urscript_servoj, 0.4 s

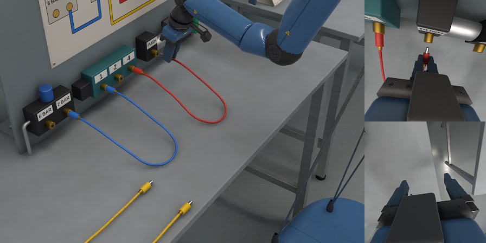R joints 3 22 88 0 -105 -3, 580 -241 134, 9 0 -100, 0 -100 0, 94. L joints -1 16 87 -2 -85 5, 606 215 94, 31 2 -95, 8 -100 0, 15. Torso joints 802. Base. Camera -362 1274 955, 52 -60 -61, -76 -65 -1
servoj([0.0523, 0.3847, 1.5335, 0.0050, -1.8315, -0.0518]) # right
rq_move(0) # right
servoj([-0.0134, 0.2877, 1.5176, -0.0290, -1.4862, 0.0872]) # left
rq_move(216) # left
set_torso([0.802])
set_base([0.000, 0.000, 0.0000])

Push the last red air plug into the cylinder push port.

servoj([0.0526, 0.3854, 1.5319, 0.0052, -1.8308, -0.0520]) # right
servoj([-0.0108, 0.3460, 1.4300, -0.0281, -1.4694, 0.0849]) # left
rq_move(255) # left
set_base([0.000, 0.000, 0.0005])
